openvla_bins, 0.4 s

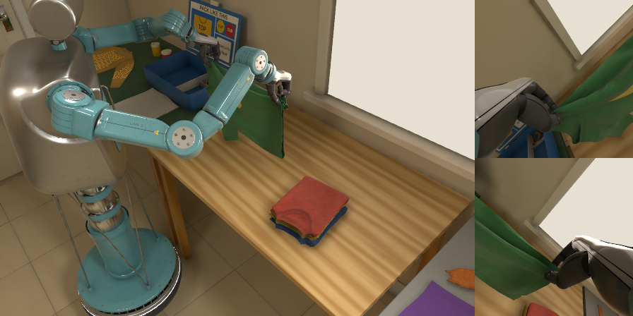R 135 -180 1236, 13 73 67, 78 -50 39, 0, tips 16 39 123, 16 57 124, 6 45 63. L -95 -353 1469, 13 73 67, -79 49 -38, 0, tips 15 -38 122, 16 -58 124, 6 -45 63. Base. Camera 989, -7 -77 -64

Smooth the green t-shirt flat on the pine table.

127 111 111 129 126 126 2 128 128 128 128 128 128 128 128 128 124 113 108 130 126 126 0 128 128 128 128 128 128 128 128 128 128 128 128
